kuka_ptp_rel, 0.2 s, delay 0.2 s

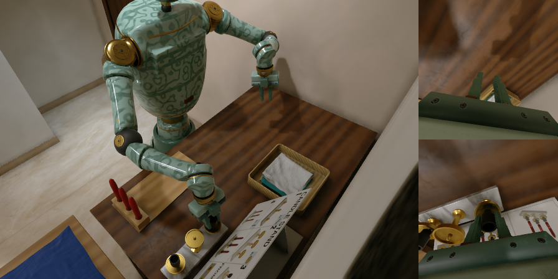R joints 56 34 -37 67 76 -102 52, 614 -353 79, 22 -1 -97, 11 99 1, 29. L joints 60 46 -55 124 109 -132 50, 435 207 180, 20 1 -98, 87 46 18, 24. Torso joints 313. Base. Camera 897 -651 897, -48 50 -72, 74 67 -2

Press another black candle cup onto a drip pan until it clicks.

R: PTP_REL {A1 -0.04, A2 0.03, A3 -0.01, A4 0.09, A5 0.00, A6 0.00, A7 0.05}
R: GRIP(0.0)
L: PTP_REL {A1 0.01, A2 0.05, A3 0.02, A4 0.07, A5 0.03, A6 0.00, A7 0.02}
